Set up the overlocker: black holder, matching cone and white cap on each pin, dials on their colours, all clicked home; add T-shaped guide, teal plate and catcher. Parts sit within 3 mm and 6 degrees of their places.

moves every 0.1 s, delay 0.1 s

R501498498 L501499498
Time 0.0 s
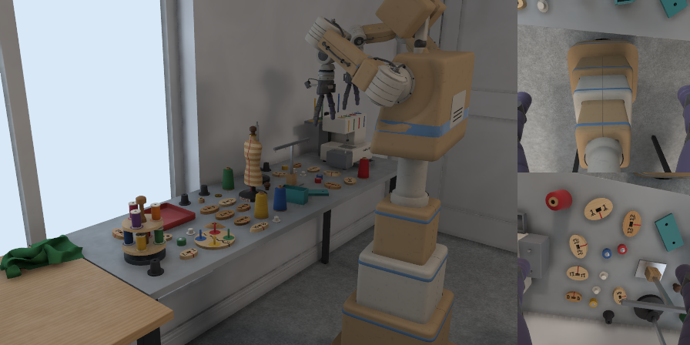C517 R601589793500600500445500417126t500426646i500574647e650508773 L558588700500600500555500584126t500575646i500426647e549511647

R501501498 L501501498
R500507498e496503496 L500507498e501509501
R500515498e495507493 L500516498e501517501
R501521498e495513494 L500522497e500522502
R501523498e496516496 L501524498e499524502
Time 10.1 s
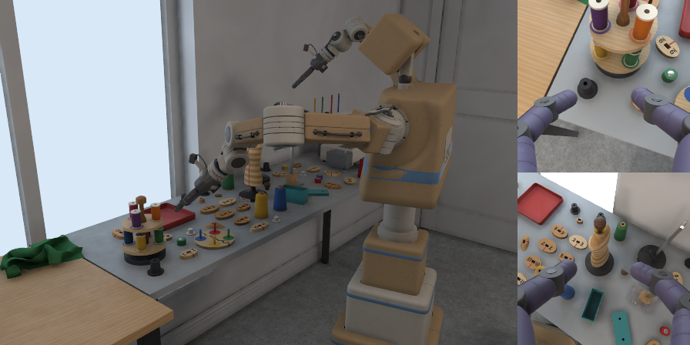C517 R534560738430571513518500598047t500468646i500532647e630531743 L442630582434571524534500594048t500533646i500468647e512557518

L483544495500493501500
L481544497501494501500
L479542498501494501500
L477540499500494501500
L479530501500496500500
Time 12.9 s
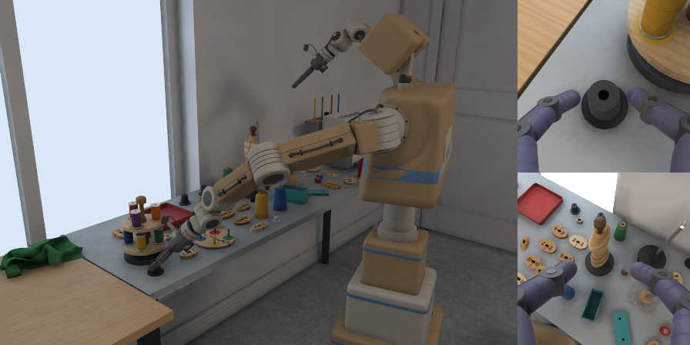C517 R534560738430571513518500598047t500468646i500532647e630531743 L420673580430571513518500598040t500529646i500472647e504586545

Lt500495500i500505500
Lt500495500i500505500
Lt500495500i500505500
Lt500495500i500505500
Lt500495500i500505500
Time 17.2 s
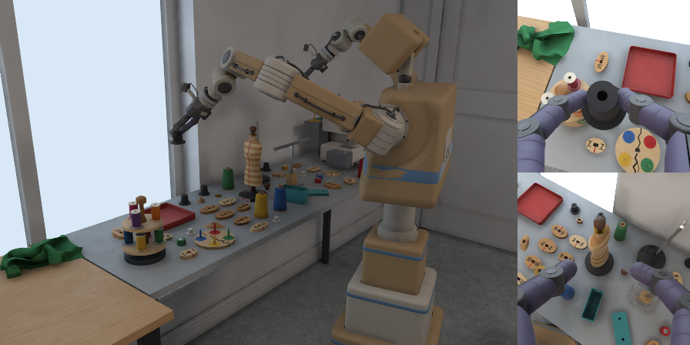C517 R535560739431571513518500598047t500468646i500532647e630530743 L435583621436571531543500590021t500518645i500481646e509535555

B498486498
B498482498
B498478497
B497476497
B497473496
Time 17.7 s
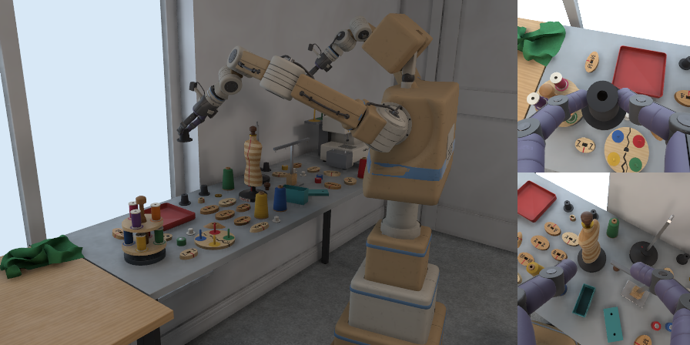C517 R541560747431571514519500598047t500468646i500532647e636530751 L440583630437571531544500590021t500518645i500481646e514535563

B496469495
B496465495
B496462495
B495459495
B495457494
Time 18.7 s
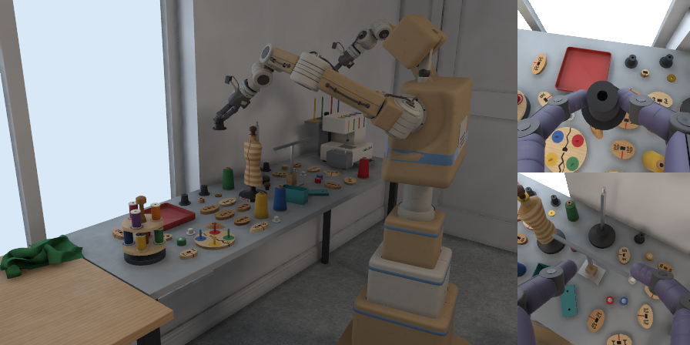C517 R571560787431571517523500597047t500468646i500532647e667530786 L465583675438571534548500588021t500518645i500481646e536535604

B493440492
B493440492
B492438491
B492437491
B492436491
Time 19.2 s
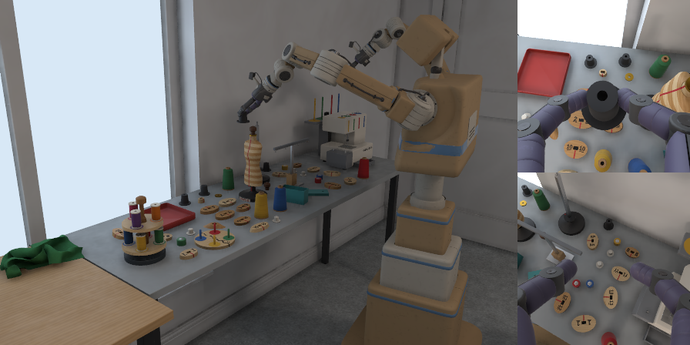C517 R595560816432571519526500596047t500468646i500532647e690530813 L485583707439571536551500586021t500518645i500481646e554535634

B492434491
B492432491
B492430490
B491430490
B491431491
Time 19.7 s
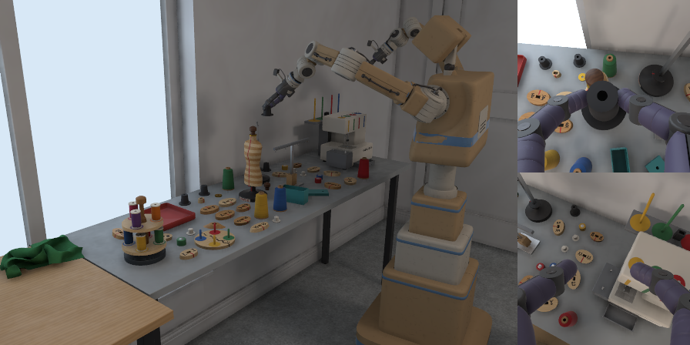C517 R619560844433571521529500596047t500468646i500532647e718530841 L506583739440571538553500585021t500518645i500481646e575535668

B491429490
B491429490
B491430490
B491428490
B492430491
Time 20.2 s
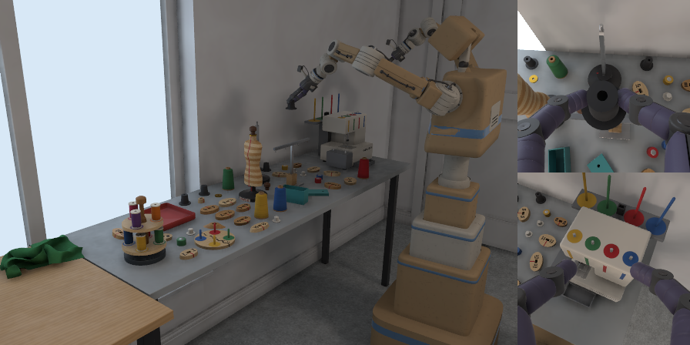C517 R650560877433571524533500594047t500468646i500532647e748530870 L533583776442571540557500582021t500518645i500481646e599535702

B492429491
B491431490
L501499498i500538479 B491432490
B492433491
B492433491
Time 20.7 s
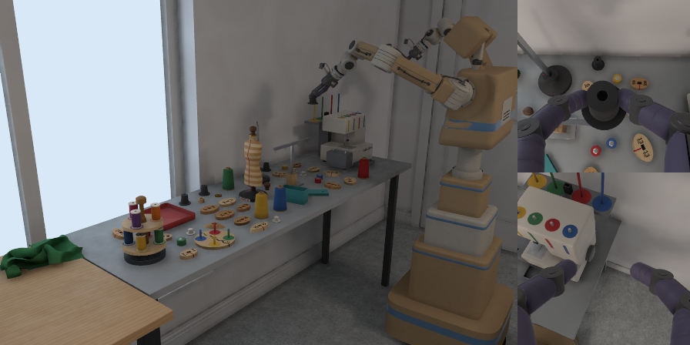C517 R684560911434571526537500593047t500468646i500532647e779530896 L563583814443571542560500580021t500518645i500481646e623535734

B492435491
B492437491
B493441492
B493440492
B493443492
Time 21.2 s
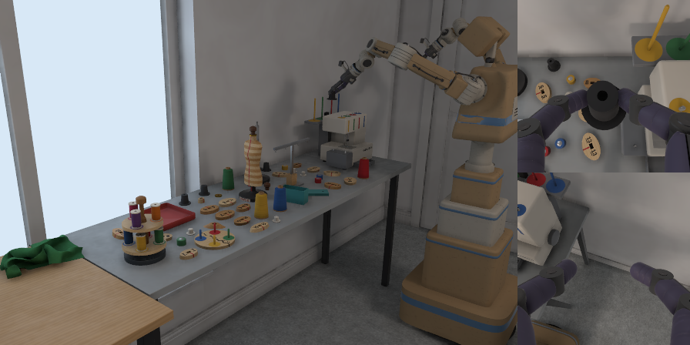C517 R711560935435571528540500592047t500468646i500532647e807530920 L587583843445571544562500578021t500518645i500481646e647535763

B493446492
B494448493
B494450493
B494454494
B495457494
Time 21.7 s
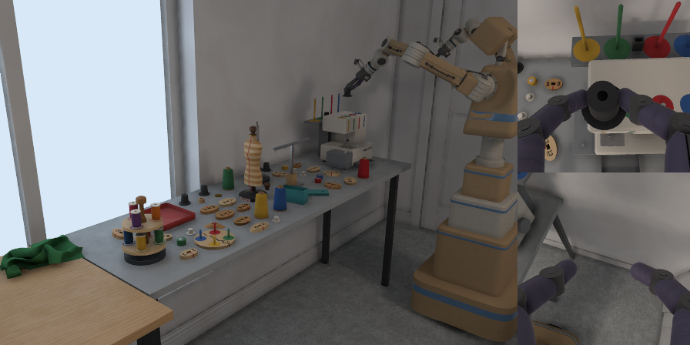C517 R739560960436571530543500590047t500468646i500532647e833530940 L613583871446571546565500576021t500518645i500481646e668535788

B495459494
B495462495
B496466496
B497468496
B497471496
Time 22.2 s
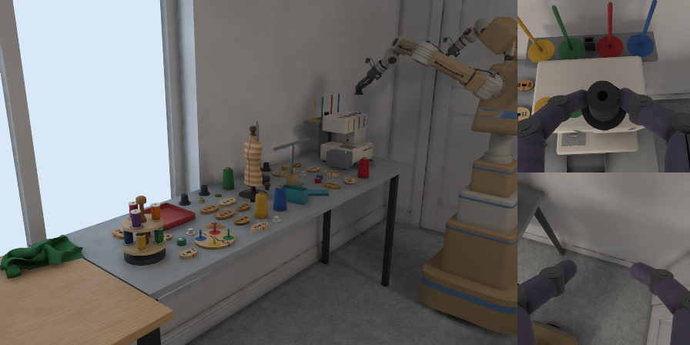C517 R758560976437571532544500590047t500468646i500532647e851530953 L630583890447571547566500575021t500518645i500481646e683535805

B497475496
B497479497
B498483498
B498486498
B499490498
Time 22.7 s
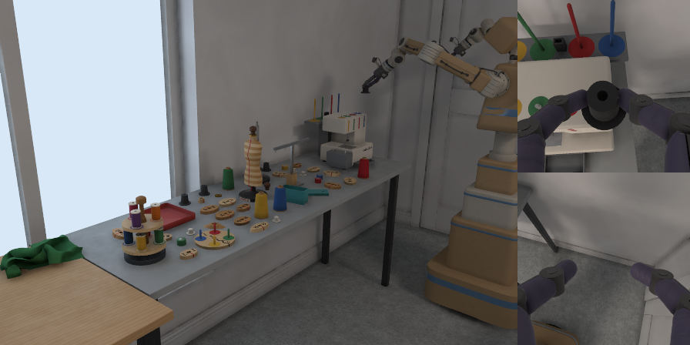C517 R770560985437571532546500589047t500468646i500532647e862530962 L641583900447571547567500574021t500518645i500481646e693535815

B499493499
hold
B503499500
B511500500
B519500500
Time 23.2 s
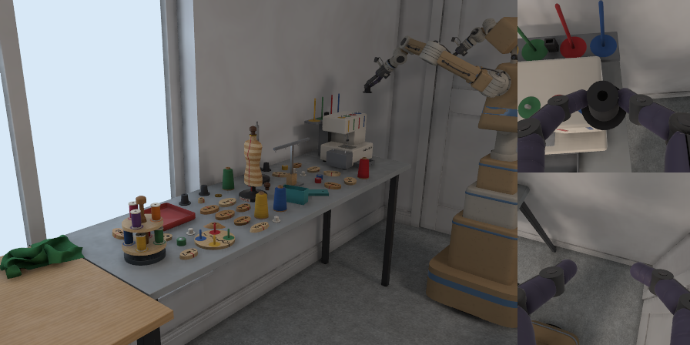C517 R773560987437571533546500589047t500468646i500532647e865530964 L643583903448571548568500574021t500518645i500481646e695535818

B527500500
B532500500
B535500500
B536500500
B533500500
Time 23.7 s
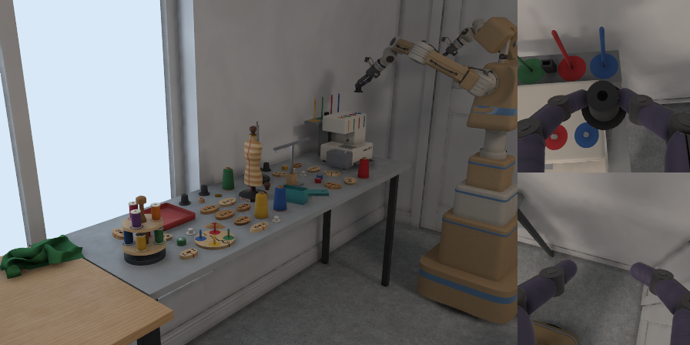C517 R761560998437571533546500589047t500468646i500532647e854530974 L632583914448571548568500574021t500518645i500481646e684535828

B528500500
B523500500
B515500500
hold
hold
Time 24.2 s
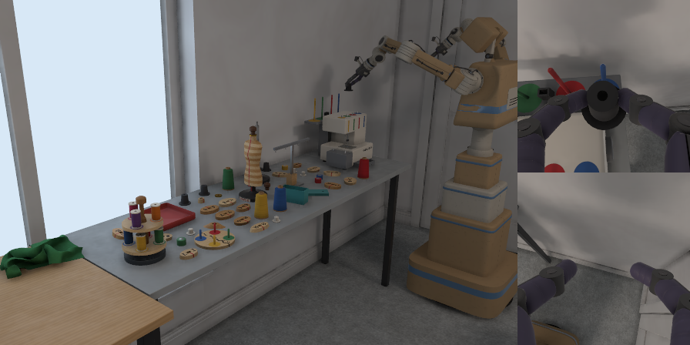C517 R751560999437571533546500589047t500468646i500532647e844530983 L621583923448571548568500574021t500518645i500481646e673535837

L500498499 B500500500
L489501509500499500500
L479504519500498500500
L479503520500498501500
L485503514500498501500
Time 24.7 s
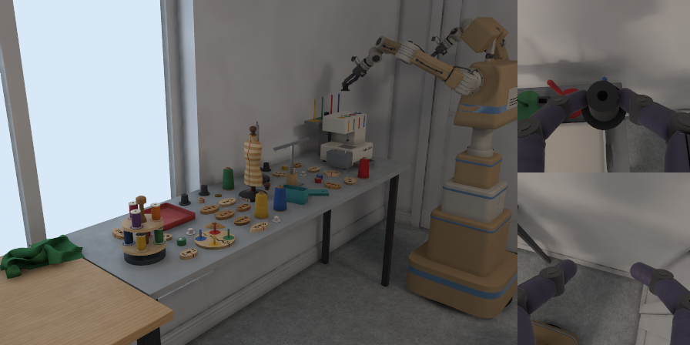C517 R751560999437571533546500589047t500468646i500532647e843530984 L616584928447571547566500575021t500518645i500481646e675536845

L491503508
L495504503
L498506500500500501500
L499507499
L500508498
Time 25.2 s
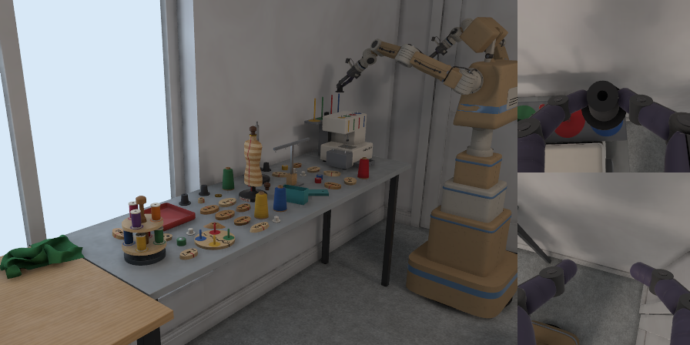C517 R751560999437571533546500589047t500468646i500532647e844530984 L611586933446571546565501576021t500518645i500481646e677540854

L501509498
hold
hold
L502499498
hold
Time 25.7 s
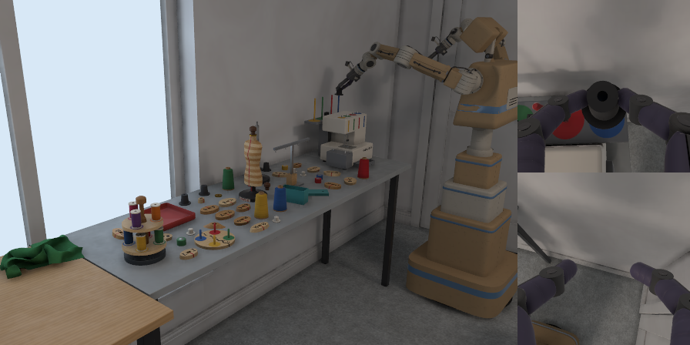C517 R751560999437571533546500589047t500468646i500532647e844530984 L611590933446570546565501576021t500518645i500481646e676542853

L501501498
L501511498
L501522498
L501532498
L502538497
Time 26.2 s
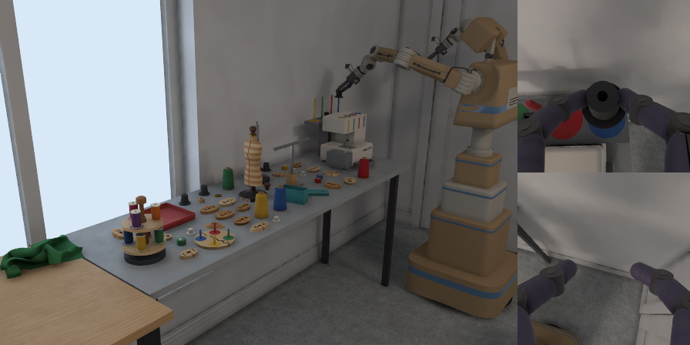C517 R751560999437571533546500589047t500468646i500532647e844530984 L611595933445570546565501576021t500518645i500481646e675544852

L502539497
L502537498
L502531498
L502522498
L502511498
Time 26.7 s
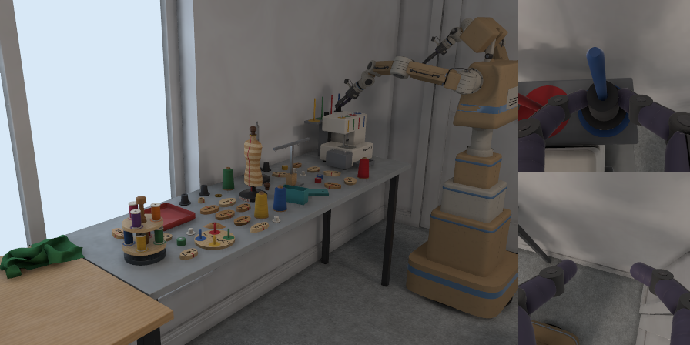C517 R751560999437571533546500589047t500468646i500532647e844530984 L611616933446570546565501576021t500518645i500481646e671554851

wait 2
L501499498
Lt500482493i500530485
Lt500494498i500511496
Lt500501500i500499500
Lt500503500i500497500
Lt500505500i500496500
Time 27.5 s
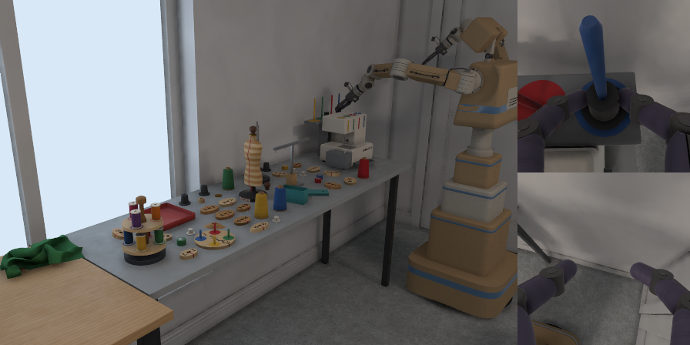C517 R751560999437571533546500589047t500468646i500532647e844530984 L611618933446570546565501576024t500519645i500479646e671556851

Lt500506500i500495500
hold
hold
L501496498
L501486498t500501501
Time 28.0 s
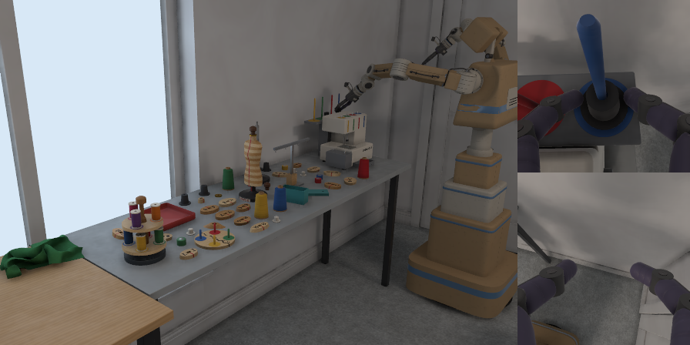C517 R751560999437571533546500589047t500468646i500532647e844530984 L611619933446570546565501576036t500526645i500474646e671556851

L503475497
L512469488
L522470479
L529475473
L531484470
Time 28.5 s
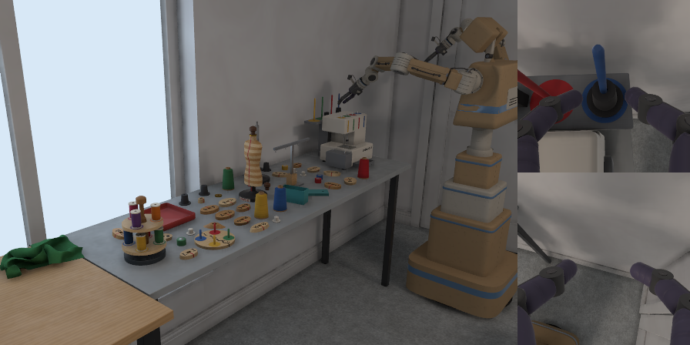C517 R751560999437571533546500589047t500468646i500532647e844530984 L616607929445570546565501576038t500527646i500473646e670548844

L527497474
L519507481
L510507490
hold
hold
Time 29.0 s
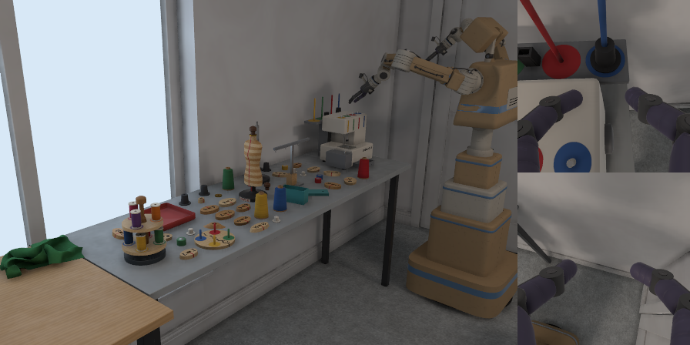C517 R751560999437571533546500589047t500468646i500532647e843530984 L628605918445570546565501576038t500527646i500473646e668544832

hold
L501498498
hold
B499503500
B496510500
B492521500
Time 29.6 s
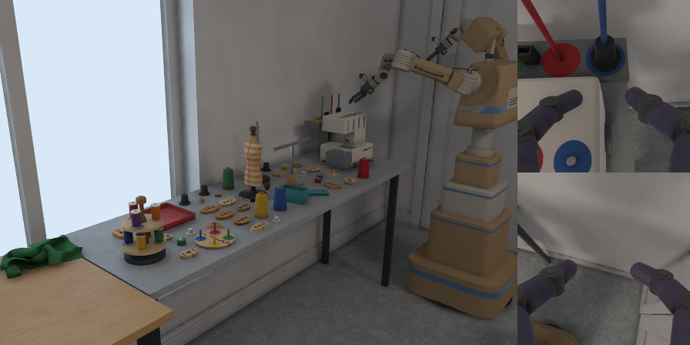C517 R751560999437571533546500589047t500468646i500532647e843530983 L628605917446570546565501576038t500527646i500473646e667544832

B489532501
B486541501
B483547501
B481552501
B480554502
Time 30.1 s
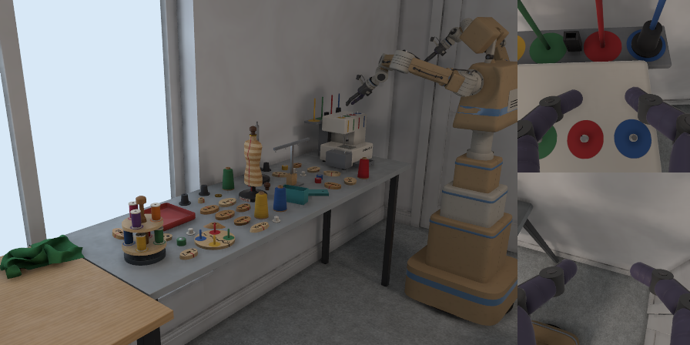C517 R744560991437571533546500589047t500468646i500532647e835530965 L621605901445570545565501576038t500527646i500473646e660544813

B480555502
B482550501
B484545501
B486539501
B489530501
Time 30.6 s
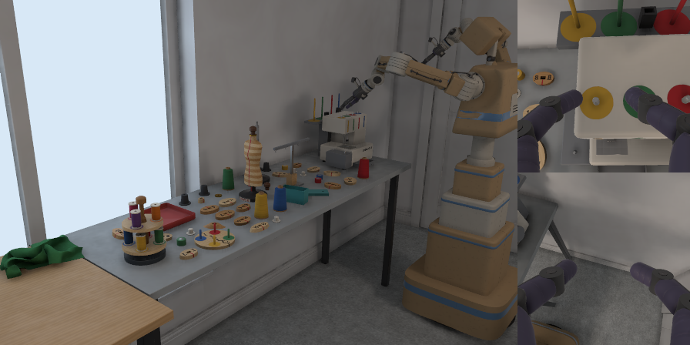C517 R730560960437571532545499589047t500468646i500532647e823530938 L608605869445570545565501576038t500527646i500473646e649544785

B493520501
B497508500
B500504500
B502507500
B503513500
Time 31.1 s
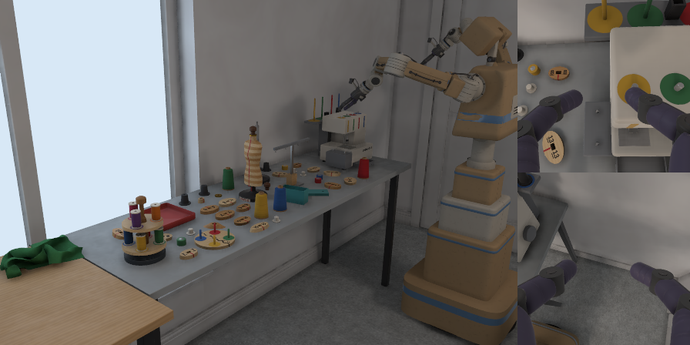C517 R726560951437571532545500589047t500468646i500532647e819531928 L604605860445570545565501576038t500527646i500473646e645544776

B505519500
B506525500
B507530500
B509536501
B510540501
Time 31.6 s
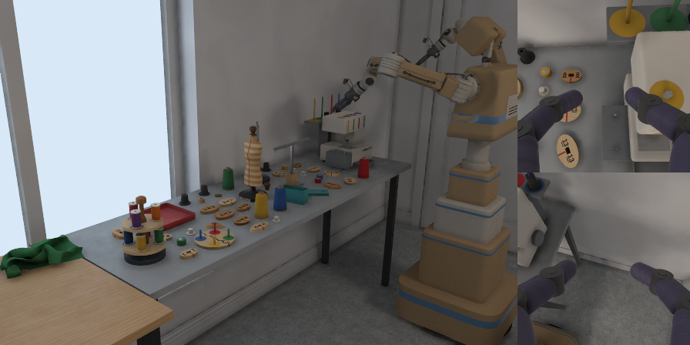C517 R718560945437571532545500589047t500468646i500532647e809530921 L595605854445570545564501576038t500527646i500473646e635544768

B511545501
B512549501
B513553501
B514558500
B515560501
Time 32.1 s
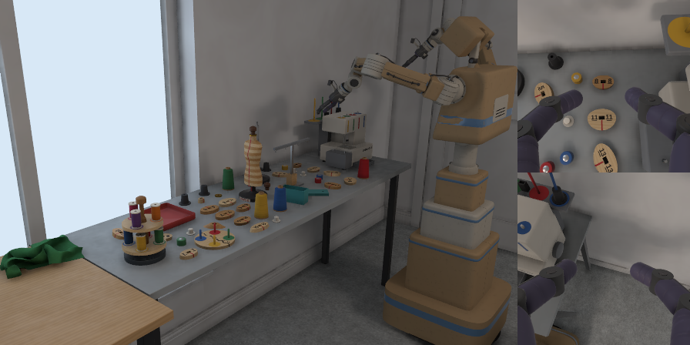C517 R697560931437571532545500589047t500468646i500532647e787530907 L575605840445570545564501577038t500527646i500473646e613544753

B515563501
B516566501
B516567501
B516568501
B517571501
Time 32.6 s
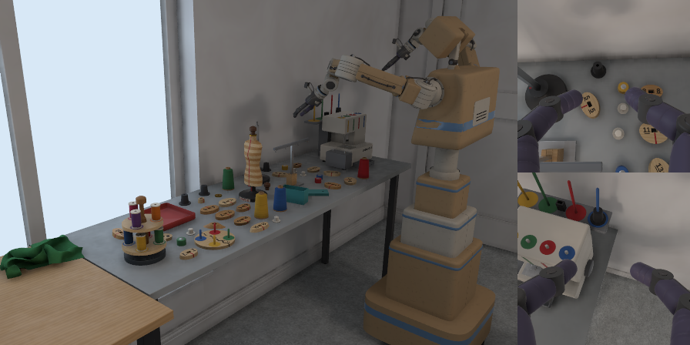C517 R663560908437571532544500590047t500468646i500532647e757530886 L542605816445570545564501577038t500527646i500473646e584544732

B517569501
B517570501
B517571501
B516569501
B516567501
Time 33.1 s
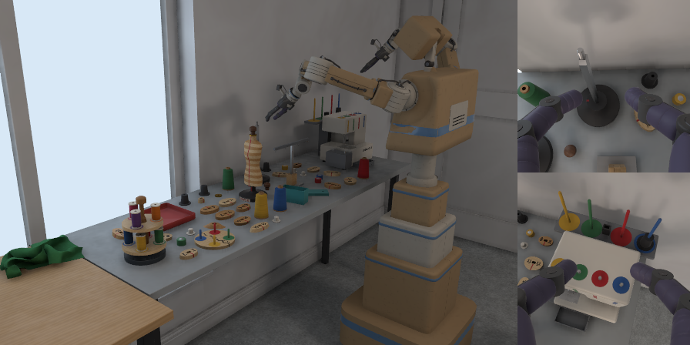C517 R633560887437571531544500590047t500468646i500532647e723530863 L512605795445570545564501577038t500527646i500473646e551544708

B516564501
B515562501
B514561501
B514557501
B513551501
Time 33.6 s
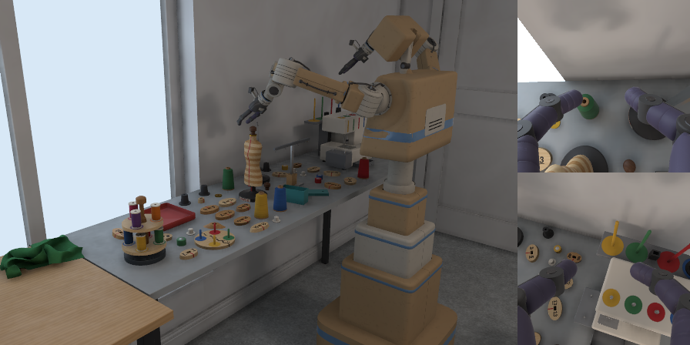C517 R602560866436571531544500590047t500468646i500532647e693530842 L481605773445570544563501577038t500527646i500473646e521544687

B512549500
B511545500
B509539501
B508534501
B507528500
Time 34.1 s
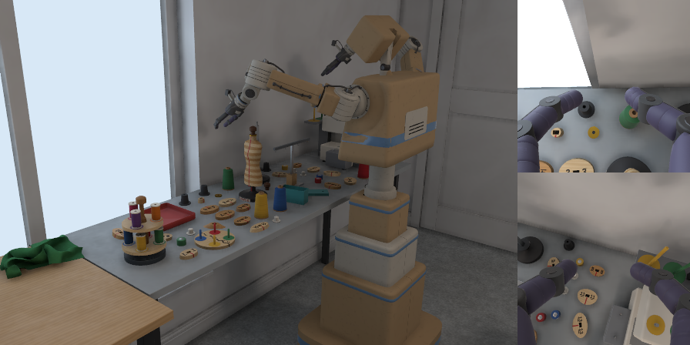C517 R577560848436571531543499590047t500468646i500532647e671530827 L456605755445570544563501578038t500527646i500473646e499544671

B506523500
B504519500
B503512500
B502506500
hold
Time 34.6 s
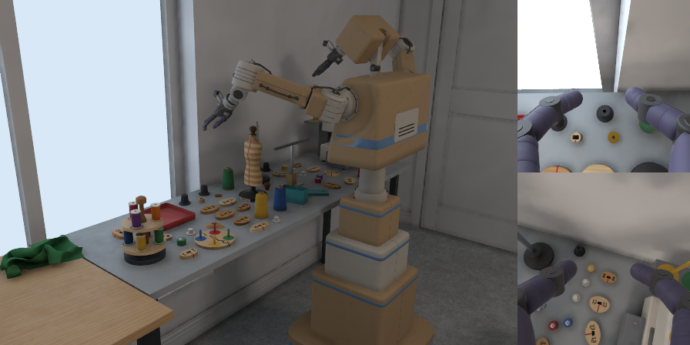C517 R567560841436571531543500590047t500468646i500532647e661530820 L447605748445570544563501578038t500527646i500473646e489544664

hold
hold
hold
hold
L498510500t500505500i500495500
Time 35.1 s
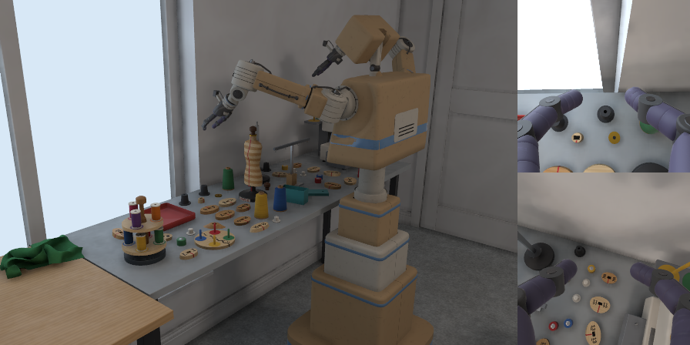C517 R567560841436571531543500590047t500468646i500532647e660530820 L446605748444570544563501578038t500527646i500473646e489544664

L496523502
L494535503
L493544503501501500500
L494549503
L495553501501501500500
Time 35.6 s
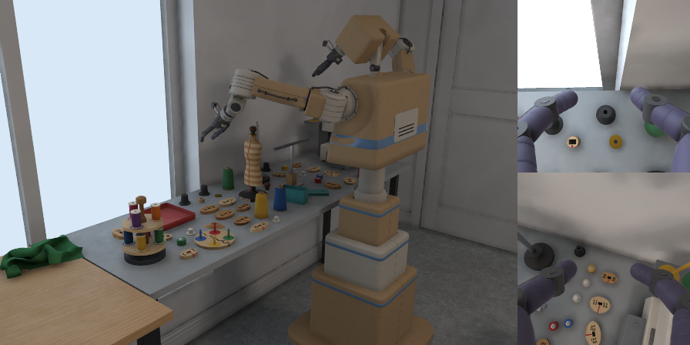C517 R567560841436571531543500590047t500468646i500532647e660530820 L444618749445571544563501578047t500532646i500469646e487553666

L497553501
L498553500500501500500
L499552500500502500500
L500550500
L501541499501501500500
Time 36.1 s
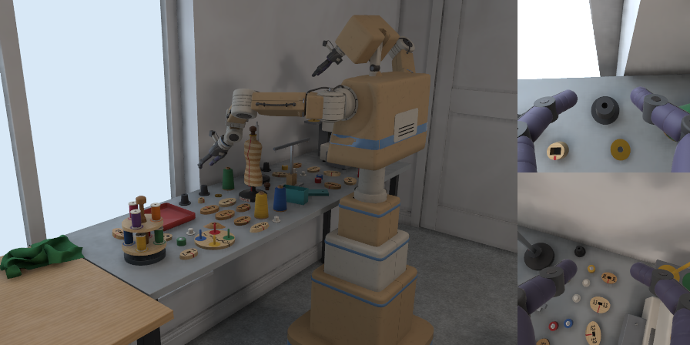C517 R567560841436571531543500590047t500468646i500532647e660530820 L441650751446571545565501576047t500532646i500468646e486571671

L501531499
L501515499
L501504498
hold
hold
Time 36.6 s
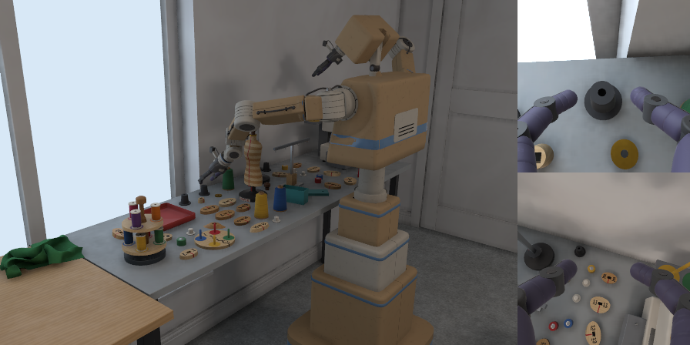C517 R567560841436571531543500590047t500468646i500532647e660530820 L441665751446571546565500576047t500532646i500468646e488580674

hold
hold
L501498500
L501497500
hold
L500498499
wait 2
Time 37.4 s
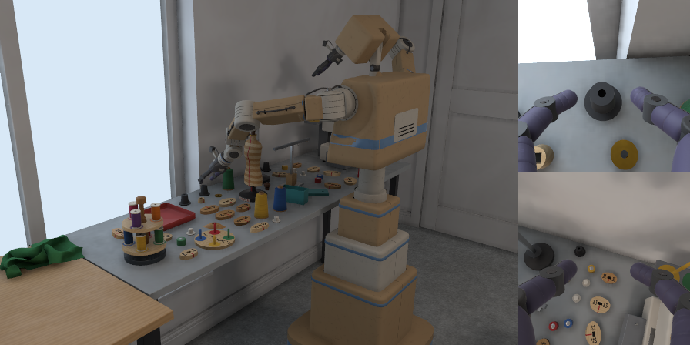C517 R567560841436571531543500590047t500468646i500532647e660530820 L441664751446571546565500576047t500532646i500468646e488580674

L498509500
L495518501
L495519502
L496515503
L498508502
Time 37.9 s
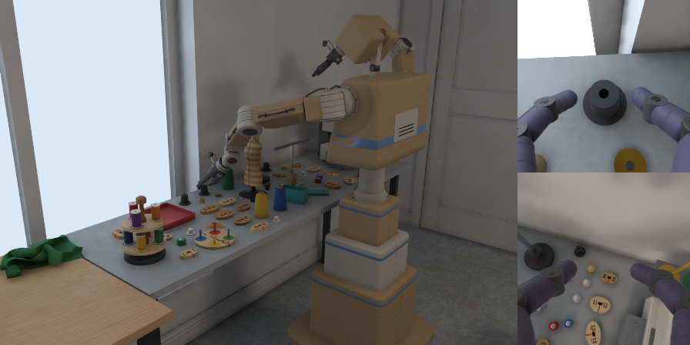C517 R567560841436571531543500590047t500468646i500532647e660530820 L439672752447571546565500576047t500532646i500468646e490585677

hold
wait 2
L500499499
Lt500495500i500505500
hold
Lt500495500
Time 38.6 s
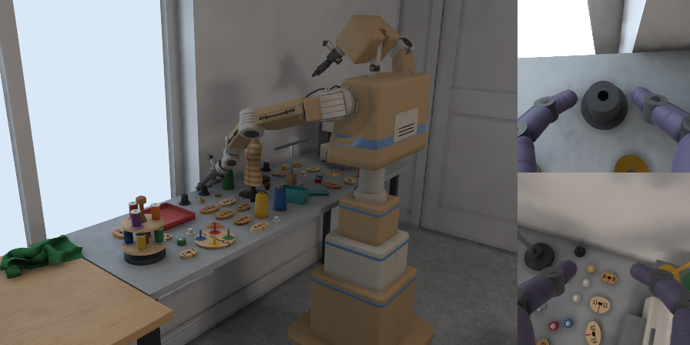C517 R567560841436571531543500590047t500468646i500532647e660530820 L438673753446571546565500576046t500531646i500469646e492587679

Lt500494500i500505500
Lt500495500i500505500
Lt500494500
Lt500494500i500505500
Lt500495500i500504500
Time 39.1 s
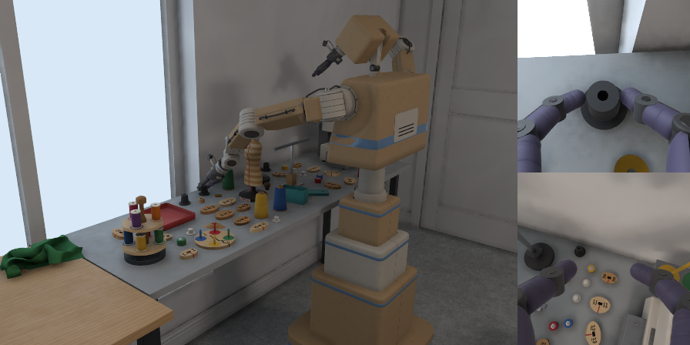C517 R567560841436571531543500590047t500468646i500532647e660530820 L438673753447571546565500576031t500523646i500476646e492587679

Lt500499500i500501500
Lt500490496i500515495
Lt500480491i500529487
Lt500473487i500538480
L501492499t500475487i500536481
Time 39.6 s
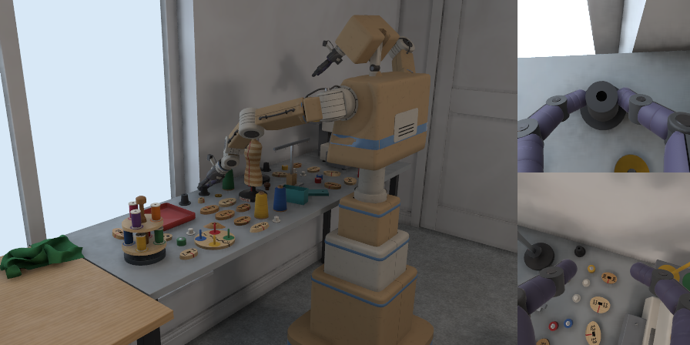C517 R567560841436571531543500590047t500468646i500532647e660530820 L438673753446571546565500576023t500518646i500479646e492587679

L501480499t500474487i500537481
L501467499500501500500
L503456501500502500500t500475488
L505451503500503500500
L507449505500504499500
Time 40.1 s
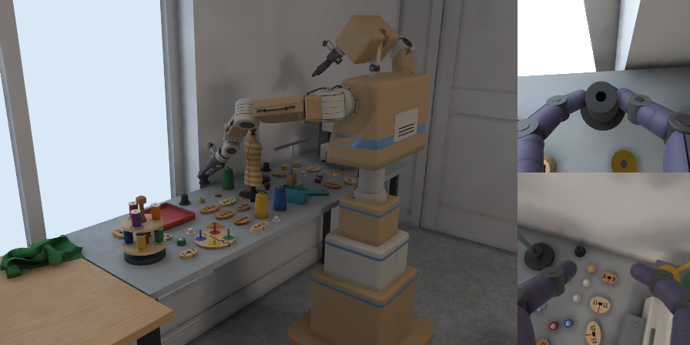C517 R567560841436571531543500590047t500468646i500532647e660530820 L439658753447571547567500574021t500517645i500480646e488578675

L509448507500504499500
L511449509500504500500
L514449512500504500500
L516452513500504500500e505470506
L517452516500505500500
